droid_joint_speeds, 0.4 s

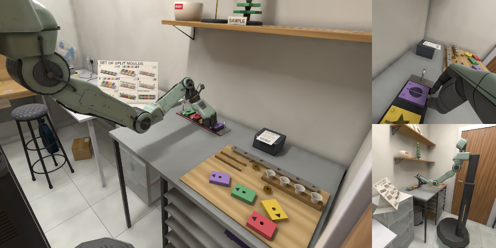R joints -6 43 67 -40 -99 100, 790 -65 46, 32 -3 -95, -14 -99 -2, 4, tips 20 40 149, 22 72 150, 8 53 81, -13 51 72. Torso joints 594. Base. Camera -36 -655 594, 64 60 -48, 70 -71 3

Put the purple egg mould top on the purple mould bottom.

[-0.11, 0.07, 0.22, 0.04, -0.29, -0.71, 0.96, 0.000, 0.000, 0.000, 0.000, 0.000, 0.000, 0.000, -0.005, 0.011, 0.000, -0.004, 0.013, 0.000, 0.000, 0.000, 0.000]
